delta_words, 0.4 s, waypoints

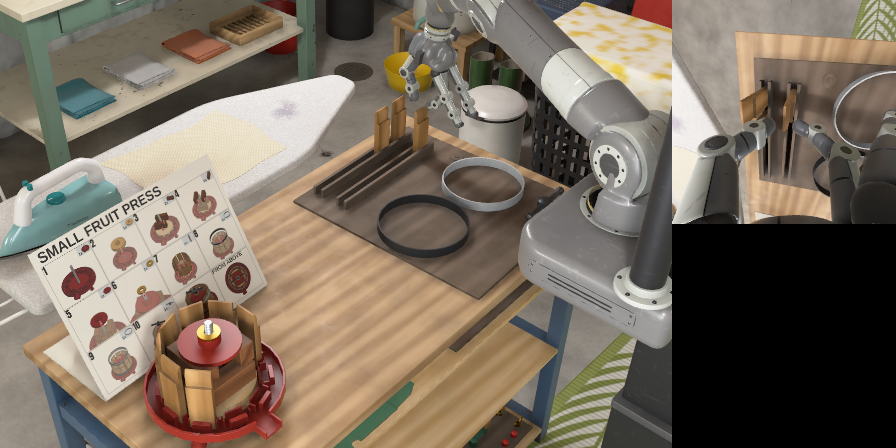R 206 1097 1934, -11 99 10, 75 15 -65, 23, tips 0 -24 176, 30 125 157, 0 22 178, -30 125 157. Base. Camera 1266, 0 61 79, 100 0 0

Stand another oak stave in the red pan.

R down 27 away 1 close 8t500504500i500500500m500496500r500500501 B500500500
